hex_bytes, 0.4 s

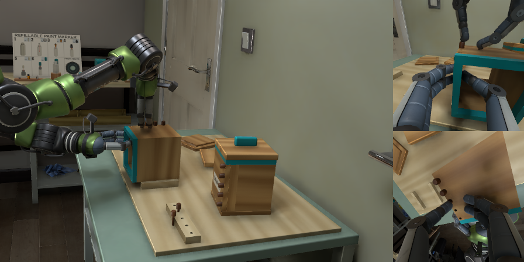R -122 317 1164, 0 97 23, -2 23 -97, 21, tips 0 -20 145, 12 18 146, -12 18 146. L -166 383 1172, 90 0 44, 44 1 -90, 5, tips 0 11 143, 12 -11 145, -12 -11 145. Base. Camera 1296, 2 28 96, 100 -6 0

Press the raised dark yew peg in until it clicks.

903A65631743809760DC68007FD80780080280680081380C7FD800804800800800FFF800800800800800800800800800800800800
